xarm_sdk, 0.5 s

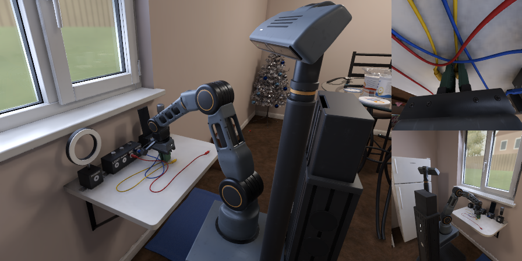R 447 -182 15, -4 -17 -99, 97 -22 0, 10. Base. Camera -34 656 578, 34 -85 -40, -93 -37 1
arm.set_servo_cartesian([446.5, -181.9, 15.1, 180.0, 9.9, 77.1])
arm.set_gripper_position(93)
base.move(0.0, 0.0, 0.0)

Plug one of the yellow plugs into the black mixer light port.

arm.set_servo_cartesian([449.5, -176.8, 41.4, 178.0, 9.6, 79.6])
arm.set_gripper_position(0)
base.move(-0.1, 0.0, 0.0)
